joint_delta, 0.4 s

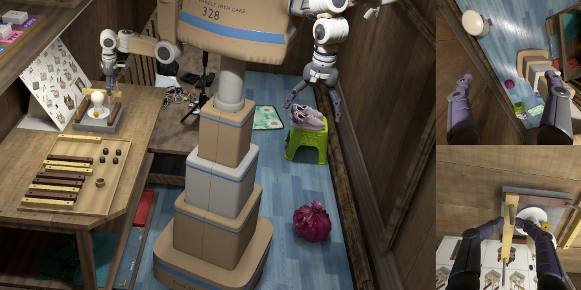R joints 3 -10 91 105 -36 -95 -79, 80 -520 118, 1 -2 -100, 91 41 0, 13, tips 0 -14 145, 0 16 146. L joints 129 45 -125 92 -84 26 -140, 400 394 467, 0 0 -100, 0 -100 0, 126, tips 0 75 146, 0 -74 147. Torso joints 734. Base. Camera 1545 561 1113, -76 -29 -57, -41 91 7

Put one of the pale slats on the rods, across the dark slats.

R433513425412518600558487t500513495i500480492 L499499500498501500499500 B500500500
